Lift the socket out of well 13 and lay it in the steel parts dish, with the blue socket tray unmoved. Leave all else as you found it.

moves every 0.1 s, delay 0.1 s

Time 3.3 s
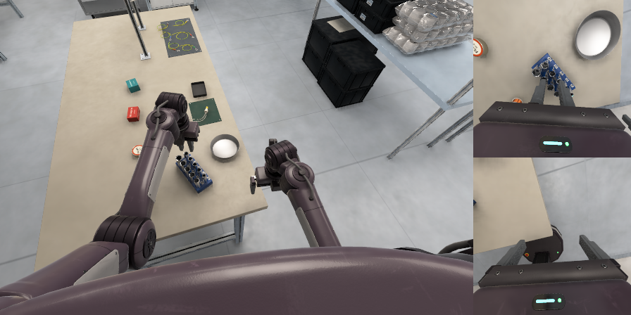C558 R527676326500600500599500512110e552623239 L454665362500600500599500489025e445611271

R500519499e499520502 L500519498e500518503
R500519499e499520502 L499518499e500518503
R499514499e498520502 L500514499e501518503
R499507499e498514502 L500507499e501512503
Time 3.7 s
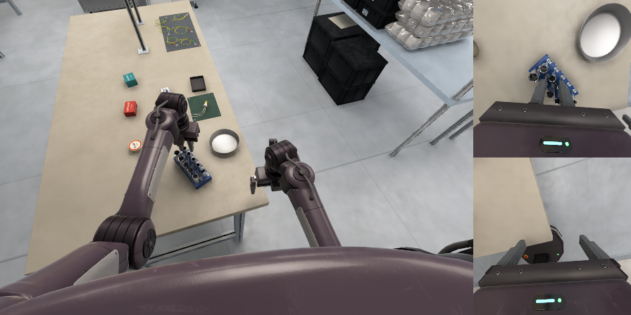C558 R527675326500600500599500512110e552623239 L454665362500600500599500489025e445611271

R500501499
hold
hold
hold
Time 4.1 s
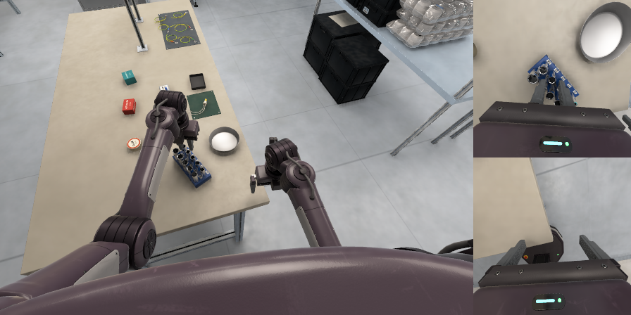C558 R527674326500600500599500512110e552623239 L454664362500600500599500489025e445611271

L500506498
L500511498
L500511498
L500508499
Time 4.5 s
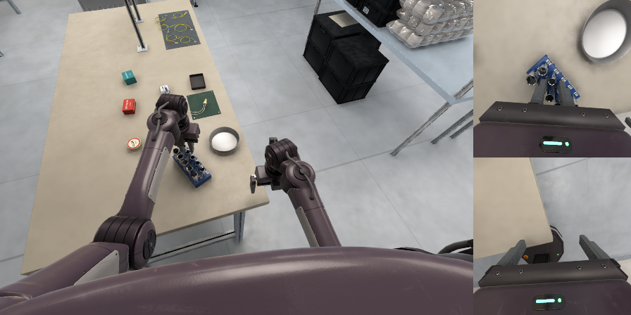C558 R527674326500600500599500512110e552623239 L454668361500600500599500489025e445611271

L500508499
L499509499
L499509499
L500507499
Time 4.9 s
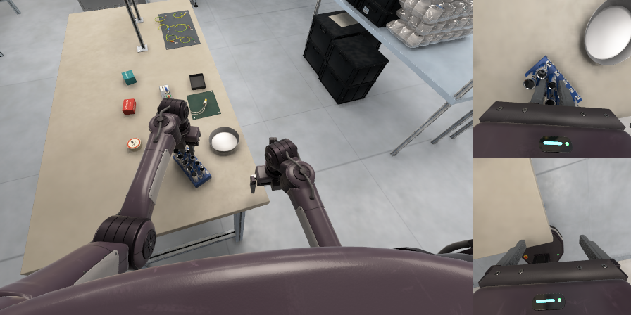C558 R527674326500600500599500512110e552623239 L454671361500600500599500489025e444611271

hold
L500500498
hold
hold
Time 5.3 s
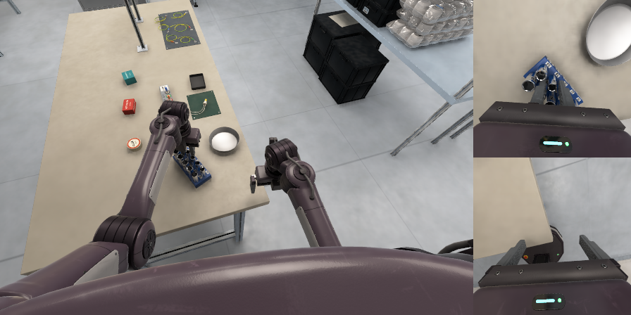C558 R527674326500600500599500512110e552623239 L454673361500600500599500489025e444611271

L500499499500500500488
hold
hold
hold
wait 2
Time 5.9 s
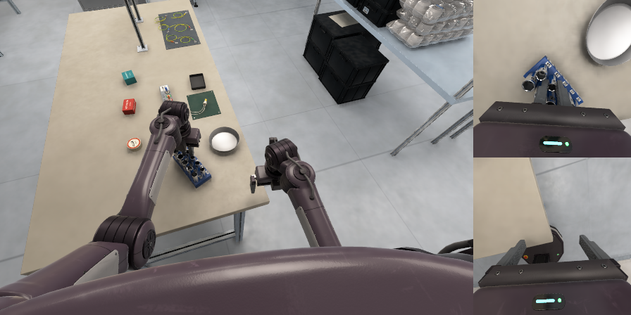C558 R527674326500600500599500512110e552623239 L454673361500600500599500489017e444611271

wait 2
Le496497505
hold
Le495496507
hold
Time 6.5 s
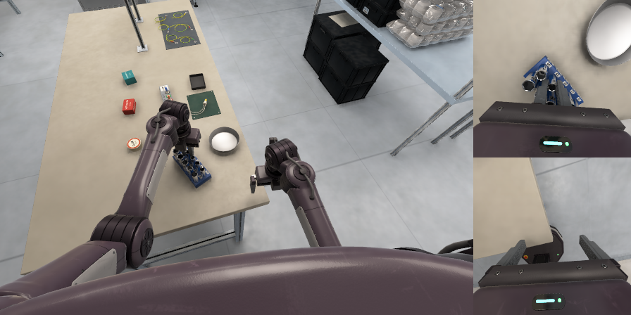C558 R527674326500600500599500512110e552623239 L454673361500600500599500489017e443610271

L500497499e496496507
L500493499
L499488499
L500482499
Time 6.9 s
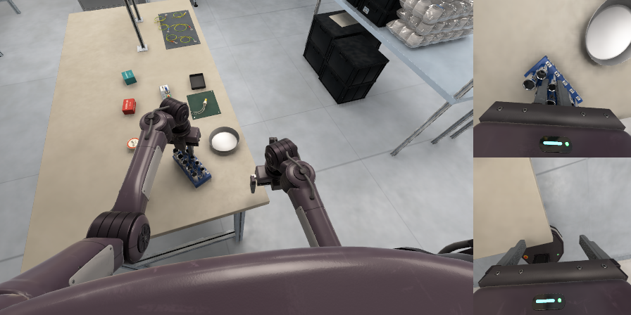C558 R527674326500600500599500512110e552623239 L454671361500600500599500489017e442609273

L500475499
L500470499
L502470500501499500500
L506474503502498500500
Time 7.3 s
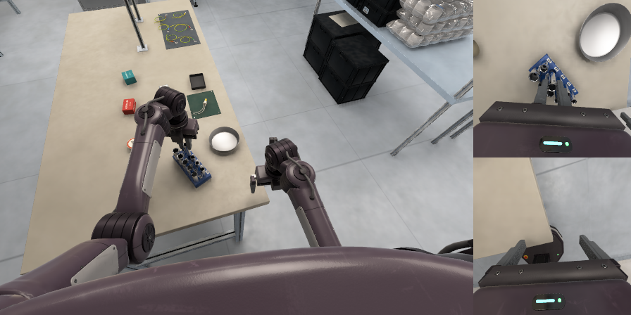C558 R527674326500600500599500512110e552623239 L454658361500600501599500489017e445610272

L512480508506496501500
L519486514511494502500
L523492516514492502500
L525495517515491501500
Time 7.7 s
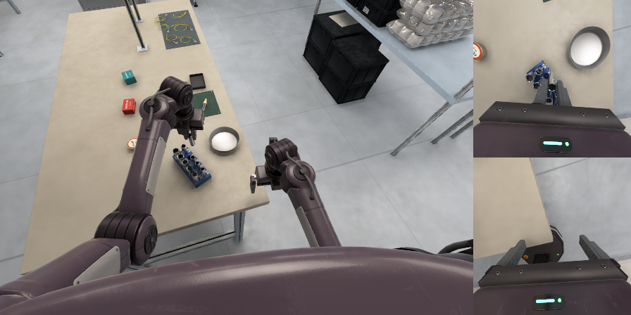C558 R527674326500600500599500512110e552623239 L460652366498599512600503496017e445610272

L524499518515491501500
L524501518515491501500
L524503518515491501500
L524505518515491502500
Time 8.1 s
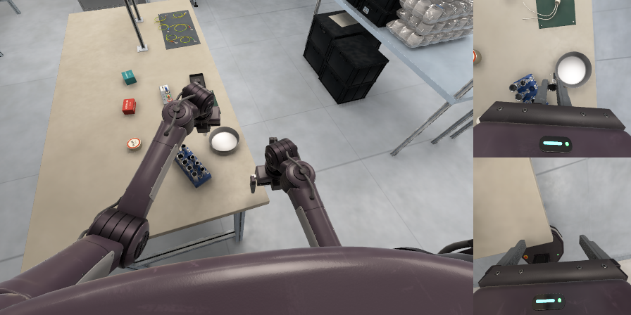C558 R527674326500600500599500512110e552623239 L473653375492593536599504513017e440609273

L523508518515491502500
L522512516515492501500
L519515514514492501500
L514516511512493501500
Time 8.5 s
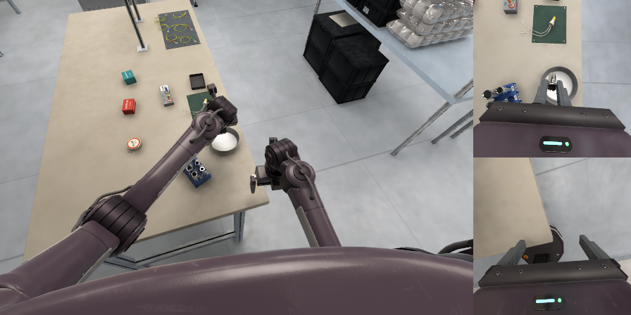C558 R527674326500600500599500512110e552623239 L481657382485584552597502525017e440606277

L509515507509495501500
L504513503506497501500
L501509501504498501500
L500504499e502497503
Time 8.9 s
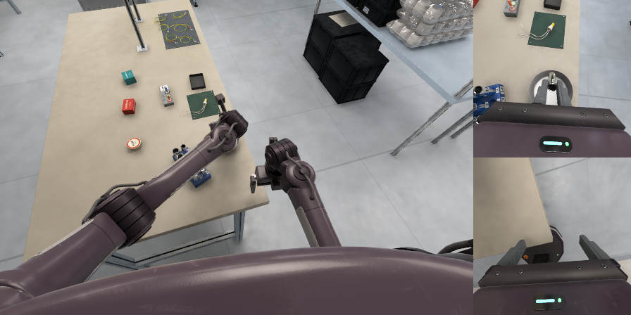C558 R527674326500600500599500512110e552623239 L485665385479577560595500533017e445603280

L499501498e499497503
hold
hold
hold
L499506499
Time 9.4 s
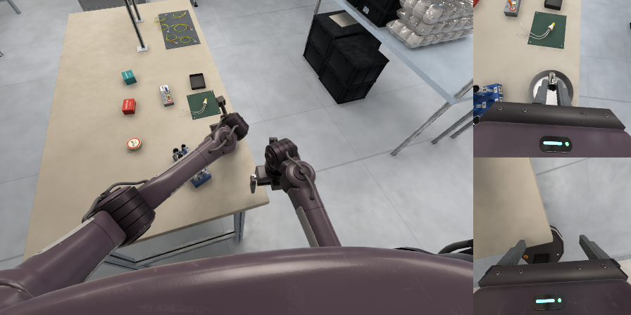C558 R527674326500600500599500512110e552623239 L485665385479577561595500533017e444603281

L499514499
L499518499
L499517499
L500512496
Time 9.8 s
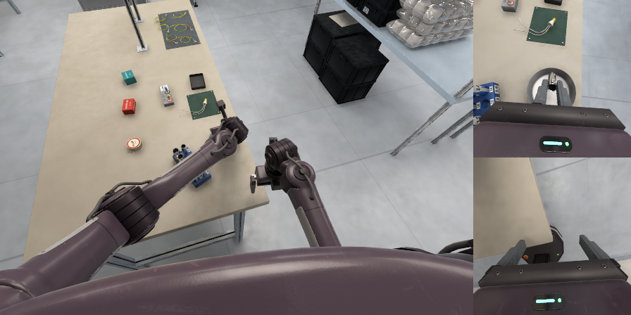C558 R527674326500600500599500512110e552623239 L485671386479577560594500533017e447602281

L501508493
L503507491
L503508490
L502510490
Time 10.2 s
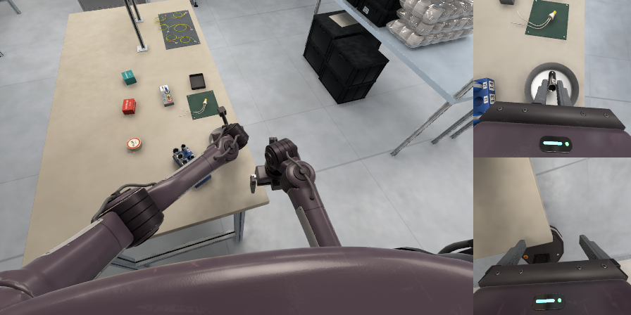C558 R527674326500600500599500512110e552623239 L486676383479576561594500533017e448603280

L502511491
L501511493
L501509495
L500506496
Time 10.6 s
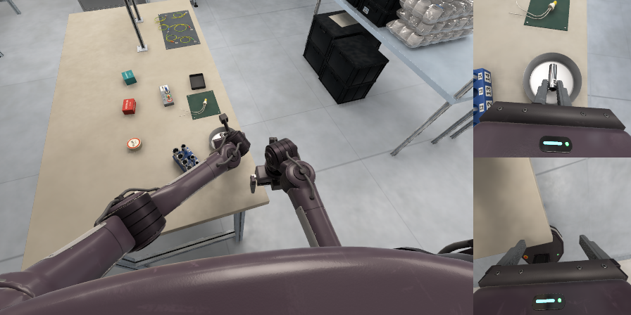C558 R527674326500600500599500512110e552623239 L487681380479577561595500533018e450604279

L499504497
hold
hold
hold
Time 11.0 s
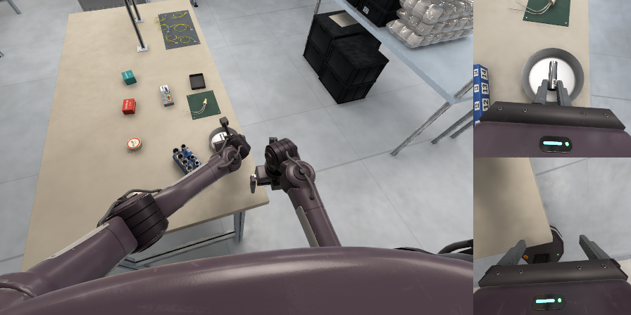C558 R526674326500600500599500512110e552623239 L487682380479576561595500533017e450604278

L499500499500500500512
hold
hold
hold
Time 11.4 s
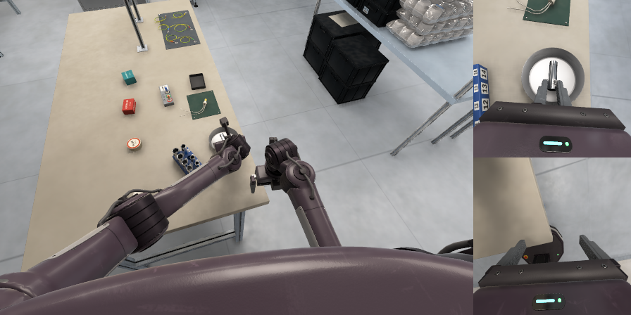C558 R526674326500600500599500512110e551623239 L487683380479576561595500532021e451604278

hold
hold
L500495497
L501489495
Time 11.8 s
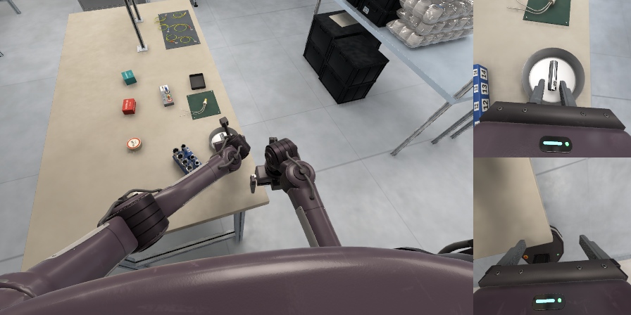C558 R526674326500600500599500512110e552623239 L487682380479576561595500532029e450605278

L502480491
L503469487
L503464485
L503464485
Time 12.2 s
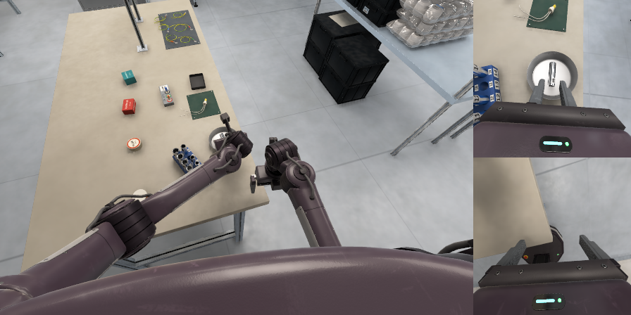C558 R527674326500600500599500512110e552623239 L488670375479576561595500532029e441607276

L503471488
L502481493
L501490496
hold
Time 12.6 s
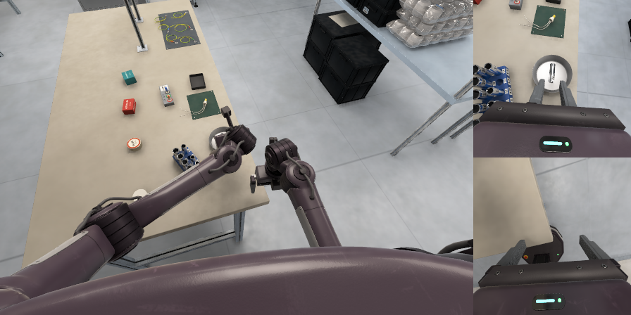C558 R527674326500600500599500512110e552623239 L490661371479577561595500532029e438608275

hold
hold
hold
hold
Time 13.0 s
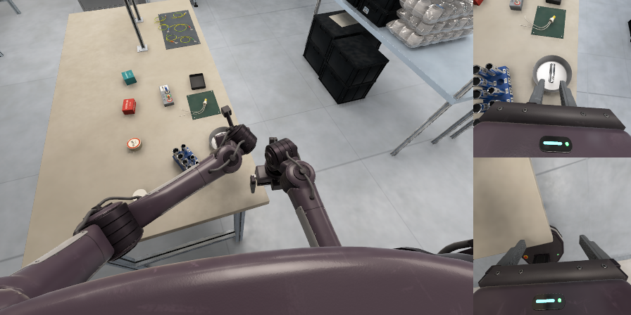C558 R527674326500600500599500512110e552623239 L490661371479577561595500532029e438608275

hold
hold
hold
hold
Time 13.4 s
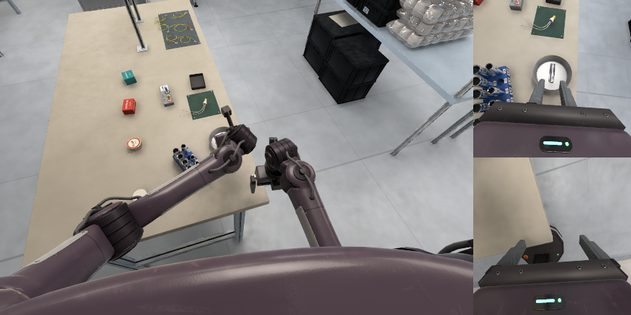C558 R527674326500600500599500512110e552623239 L490661371479577561595500533029e438608275

done
